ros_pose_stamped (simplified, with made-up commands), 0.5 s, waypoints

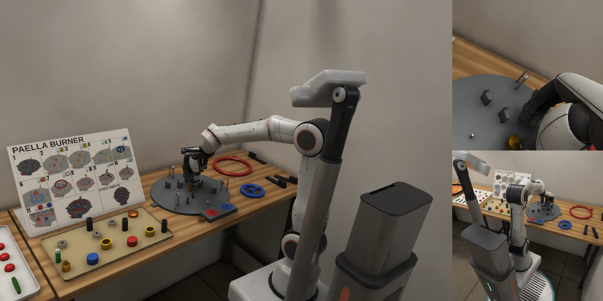R 625 85 50, 1 0 -100, 98 -19 1, 21, tips 13 49 174, 34 91 178, 9 91 178, -14 57 92, -30 55 83. Base. Camera -480 796 760, 72 -57 -39, -58 -81 12
pose: {position: {x: 0.6246, y: 0.0849, z: 0.0499}, orientation: {x: 0.771, y: 0.637, z: 0.002, w: 0.005}}
gripper: {position: 0.0209}
thumb: {thumb_x: 0.0128, thumb_y: 0.0489, thumb_z: 0.1741}
index: {index_x: 0.0335, index_y: 0.0909, index_z: 0.1777}
middle: {middle_x: 0.0090, middle_y: 0.0914, middle_z: 0.1777}
ring: {ring_x: -0.0138, ring_y: 0.0573, ring_z: 0.0919}
little: {little_x: -0.0304, little_y: 0.0554, little_z: 0.0834}
base: {forward: 0.0000, left: 0.0000, turn_left: 0.000}

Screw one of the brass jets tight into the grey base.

pose: {position: {x: 0.6115, y: 0.0957, z: 0.0467}, orientation: {x: 0.771, y: 0.637, z: 0.000, w: 0.002}}
gripper: {position: 0.0320}
thumb: {thumb_x: 0.0215, thumb_y: 0.0397, thumb_z: 0.1763}
index: {index_x: 0.0335, index_y: 0.0906, index_z: 0.1784}
middle: {middle_x: 0.0093, middle_y: 0.0908, middle_z: 0.1778}
ring: {ring_x: -0.0146, ring_y: 0.0575, ring_z: 0.0922}
little: {little_x: -0.0300, little_y: 0.0554, little_z: 0.0834}
base: {forward: -0.0003, left: 0.0001, turn_left: 0.001}
